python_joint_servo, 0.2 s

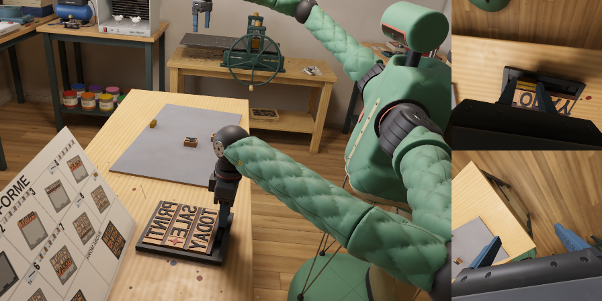R joints 123 52 -110 75 -73 101 -146, 857 -498 299, 0 0 -100, -22 -98 0, 110. L joints 109 89 -105 126 92 -93 -142, 544 508 42, 0 0 -100, 0 100 0, 39. Torso joints 527. Base. Camera 456 1272 652, 11 -87 -48, -98 -17 8
right.servo_j([2.146, 0.902, -1.920, 1.308, -1.265, 1.765, -2.542])
right.gripper.move(0.110)
left.servo_j([1.905, 1.549, -1.828, 2.206, 1.614, -1.621, -2.482])
left.gripper.move(0.039)
torso.move(0.527)
base.move(0.000, 0.000, 0.000)

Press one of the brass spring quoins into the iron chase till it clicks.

left.servo_j([1.898, 1.549, -1.831, 2.206, 1.608, -1.613, -2.482])
left.gripper.move(0.028)
